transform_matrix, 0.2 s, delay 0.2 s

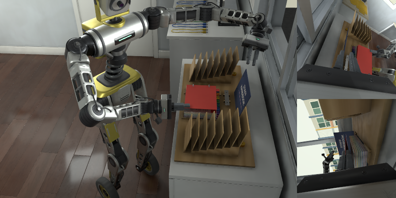R 426 82 946, 70 71 -1, 6 -7 -100, 0. L 539 387 1095, 35 -70 -62, -75 -61 27, 17. Base. Camera 1175 -778 1894, -60 51 -62, 67 74 -5
right matrix: 0.711 0.059 0.701 0.426 -0.697 -0.071 0.713 0.082 0.092 -0.996 -0.009 0.946; gripper: 0.000
left matrix: 0.566 -0.746 0.351 0.539 -0.368 -0.610 -0.702 0.387 0.737 0.268 -0.620 1.095; gripper: 0.017
base: 0.000 0.000 0.000

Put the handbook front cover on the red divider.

right matrix: 0.711 0.061 0.701 0.426 -0.697 -0.074 0.713 0.082 0.095 -0.995 -0.010 0.946
left matrix: 0.562 -0.748 0.353 0.539 -0.373 -0.610 -0.699 0.386 0.738 0.261 -0.622 1.089
